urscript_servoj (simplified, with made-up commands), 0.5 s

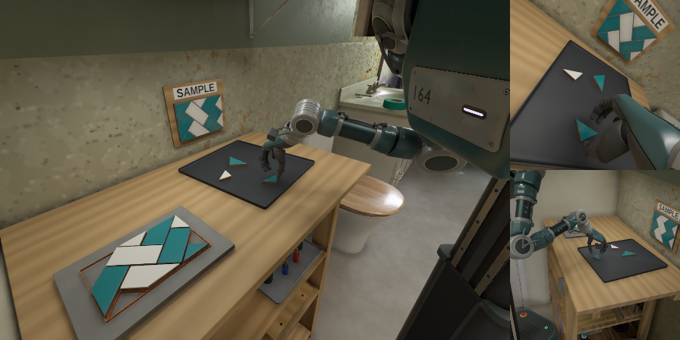R joints -38 14 31 134 7 -74 38, 255 -402 52, -1 0 -100, 65 -76 -1, 40, tips 15 20 124, 24 75 125, 6 74 125, -10 40 66, -22 39 59. Torso joints 812. Base. Camera 294 263 424, 3 -87 -49, -100 -2 -1
servoj([-0.6655, 0.2383, 0.5467, 2.3414, 0.1163, -1.2923, 0.6682])
rq_move(150)
set_thumb([0.015, 0.020, 0.124])
set_index([0.024, 0.075, 0.125])
set_middle([0.006, 0.074, 0.125])
set_ring([-0.010, 0.040, 0.066])
set_little([-0.022, 0.039, 0.059])
set_torso([0.812])
set_base([0.000, 0.000, 0.0000])

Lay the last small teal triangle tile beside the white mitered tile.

servoj([-0.6660, 0.2246, 0.5370, 2.3084, 0.1090, -1.2459, 0.6668])
rq_move(149)
set_index([0.024, 0.074, 0.125])
set_middle([0.006, 0.075, 0.125])
set_ring([-0.010, 0.040, 0.065])
set_little([-0.021, 0.039, 0.059])
